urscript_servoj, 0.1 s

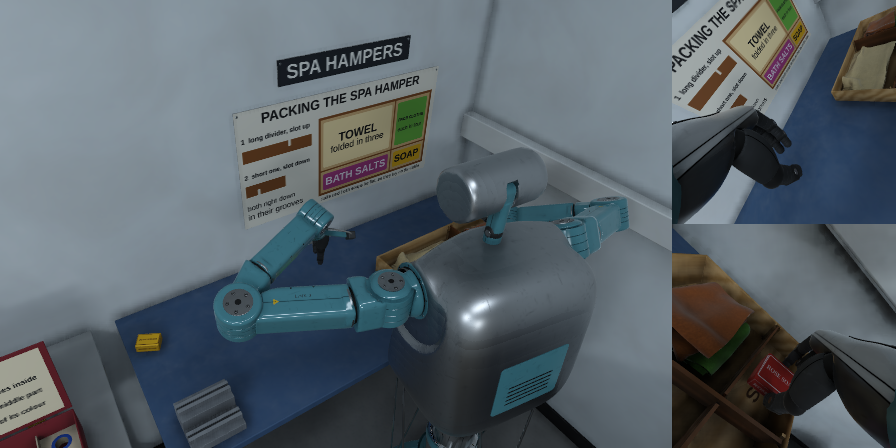R joints 61 73 -87 110 39 -88 128, 384 -478 86, 0 0 -100, 17 -98 0, 28, tips 16 17 124, 15 75 125, 6 45 63. L joints 97 82 -75 141 80 -72 41, 367 259 333, -1 0 -100, -93 36 1, 30, tips 15 -24 124, 21 -69 125, 4 -69 125. Torso joints 381. Base. Camera -571 654 1200, 72 -34 -60, -41 -91 2
servoj([1.0637, 1.2815, -1.5132, 1.9246, 0.6795, -1.5424, 2.2284]) # right
rq_move(181) # right
set_thumb([0.016, 0.017, 0.124]) # right
set_index([0.015, 0.075, 0.125]) # right
set_middle([0.006, 0.045, 0.063]) # right
servoj([1.6956, 1.4234, -1.3169, 2.4568, 1.4048, -1.2574, 0.7192]) # left
rq_move(175) # left
set_thumb([0.015, -0.024, 0.124]) # left
set_index([0.021, -0.069, 0.125]) # left
set_middle([0.004, -0.069, 0.125]) # left
set_torso([0.381])
set_base([0.000, 0.000, 0.0000])

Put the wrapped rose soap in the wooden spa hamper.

servoj([1.0129, 1.2384, -1.5309, 1.8656, 0.6389, -1.4935, 2.2632]) # right
rq_move(222) # right
set_thumb([0.016, 0.028, 0.123]) # right
set_index([0.016, 0.066, 0.124]) # right
servoj([1.6954, 1.4244, -1.3169, 2.4567, 1.4054, -1.2568, 0.7185]) # left
rq_move(174) # left
set_thumb([0.015, -0.023, 0.124]) # left
